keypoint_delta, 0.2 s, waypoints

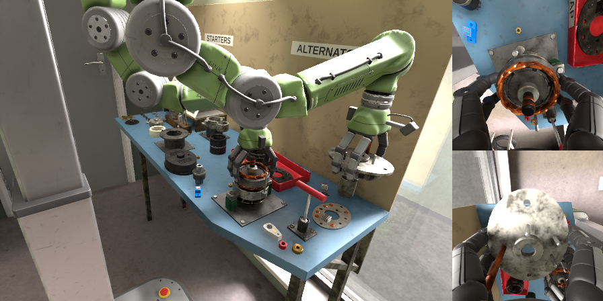R 330 291 548, 0 100 0, -82 0 -58, 97, tips 18 -57 147, 18 56 147, -18 56 147, -18 -55 147. L 93 391 667, 1 100 0, 94 -1 35, 91, tips 19 54 147, 18 -53 147, -18 -52 147, -18 54 147. Base. Camera 500, 2 43 90, 100 -4 0

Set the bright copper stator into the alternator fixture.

R500499500488499491513499509t499536498i501441488m501440487r501557489 L499513500490500474508499526t499462495i502558485m502557485r501440485 B500500500
